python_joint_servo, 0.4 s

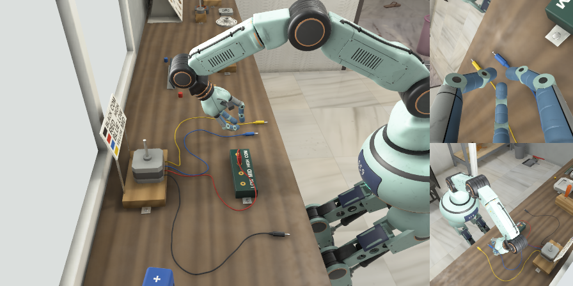R joints 11 48 63 -8 97 -13, 445 -131 61, -63 -4 -77, 77 4 -63, 16, tips 0 -16 146, 14 8 147, -14 8 147. Torso joints 190. Base. Camera 595 759 723, -7 -77 -64, -100 9 0
arm.servo_j([0.190, 0.830, 1.102, -0.133, 1.695, -0.229])
arm.gripper.move(0.016)
arm.move_thumb(0.000, -0.016, 0.146)
arm.move_index(0.014, 0.008, 0.147)
arm.move_middle(-0.014, 0.008, 0.147)
torso.move(0.190)
base.move(0.000, 0.000, 0.000)

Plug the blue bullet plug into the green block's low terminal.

arm.servo_j([0.188, 0.924, 1.105, -0.156, 1.734, -0.212])
arm.move_middle(-0.014, 0.009, 0.147)
